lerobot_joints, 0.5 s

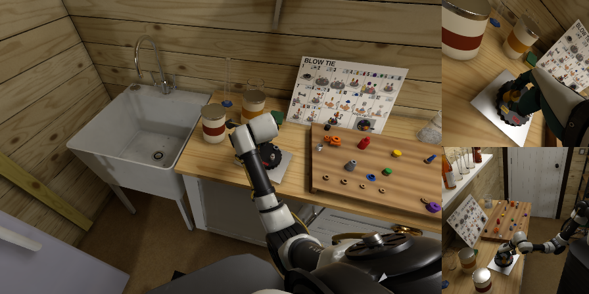R joints 16 9 104 -13 -90 34, 487 -339 984, 0 0 -100, 79 -62 0, 26, tips 14 27 124, 24 69 125, 7 67 125, -10 40 65, -21 39 59. Torso joints 447. Base. Head -21 48. Camera 65 -32 1548, 62 -24 -75, -36 -93 0
{"j1.pos": 15.9, "j2.pos": 9.1, "j3.pos": 104.3, "j4.pos": -13.2, "j5.pos": -90.2, "j6.pos": 34.4, "grip.pos": 27, "thumb_x.pos": 14.5, "thumb_y.pos": 26.8, "thumb_z.pos": 124.4, "index_x.pos": 23.6, "index_y.pos": 68.5, "index_z.pos": 125.3, "middle_x.pos": 6.6, "middle_y.pos": 66.8, "middle_z.pos": 125.2, "ring_x.pos": -9.6, "ring_y.pos": 40.5, "ring_z.pos": 65.2, "little_x.pos": -21.1, "little_y.pos": 38.7, "little_z.pos": 59.1, "t1.pos": 447.3, "forward.pos": 0.0, "left.pos": 0.0, "turn_left.pos": 0.0, "pan.pos": -21.0, "tilt.pos": 48.1}

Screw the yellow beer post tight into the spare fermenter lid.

{"j1.pos": 18.0, "j2.pos": 5.8, "j3.pos": 100.8, "j4.pos": -21.6, "j5.pos": -92.7, "j6.pos": 42.6, "grip.pos": 7, "thumb_x.pos": 15.5, "thumb_y.pos": 47.6, "thumb_z.pos": 118.2, "index_x.pos": 22.3, "index_y.pos": 59.1, "index_z.pos": 123.2, "middle_x.pos": 6.1, "middle_y.pos": 58.0, "middle_z.pos": 122.1, "ring_x.pos": -9.9, "ring_y.pos": 40.2, "ring_z.pos": 62.1, "little_x.pos": -20.7, "little_y.pos": 38.8, "little_z.pos": 56.4, "t1.pos": 447.4, "forward.pos": 0.2, "left.pos": 0.0, "turn_left.pos": 0.0, "pan.pos": -21.0, "tilt.pos": 48.1}
